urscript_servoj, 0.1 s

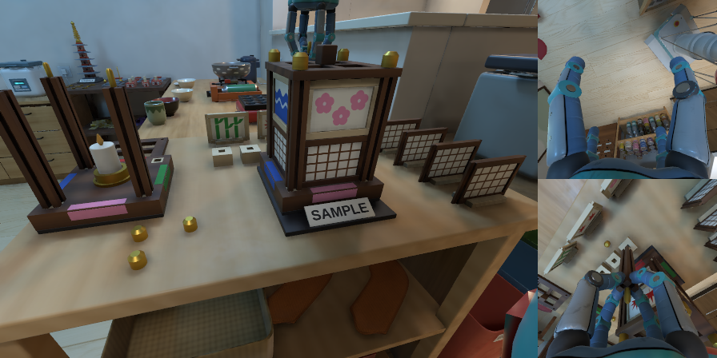R joints 76 81 -64 88 98 -93 -128, 484 -450 200, 0 0 -100, -89 46 0, 11, tips 0 -12 122, 12 0 122, 0 12 123, -12 0 122. L joints 113 99 -82 118 -60 102 -46, 337 381 333, 0 0 -100, 0 -100 0, 126, tips 0 73 123, 73 0 123, 0 -73 123, -73 0 123. Torso joints 392. Base. Head -41 30. Camera 146 -59 228, 66 -57 -50, -65 -76 0
servoj([1.3296, 1.4213, -1.1234, 1.5433, 1.7171, -1.6309, -2.2348]) # right
rq_move(233) # right
set_thumb([0.000, -0.012, 0.122]) # right
set_index([0.012, 0.000, 0.122]) # right
set_middle([0.000, 0.012, 0.123]) # right
set_ring([-0.012, 0.000, 0.122]) # right
servoj([1.9789, 1.7330, -1.4392, 2.0510, -1.0457, 1.7792, -0.8038]) # left
rq_move(0) # left
set_thumb([0.000, 0.073, 0.123]) # left
set_index([0.073, 0.000, 0.123]) # left
set_middle([0.000, -0.073, 0.123]) # left
set_ring([-0.073, 0.000, 0.123]) # left
set_torso([0.392])
set_base([0.000, 0.000, 0.0000])
set_head([-0.7109, 0.5222])

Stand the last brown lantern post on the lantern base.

servoj([1.4052, 1.3693, -1.1181, 1.5133, 1.7256, -1.6994, -2.1921]) # right
rq_move(255) # right
set_thumb([0.000, 0.020, 0.094]) # right
set_index([-0.029, 0.000, 0.076]) # right
set_middle([0.000, -0.030, 0.075]) # right
set_ring([0.030, 0.000, 0.075]) # right
servoj([1.9772, 1.7330, -1.4403, 2.0510, -1.0469, 1.7776, -0.8049]) # left
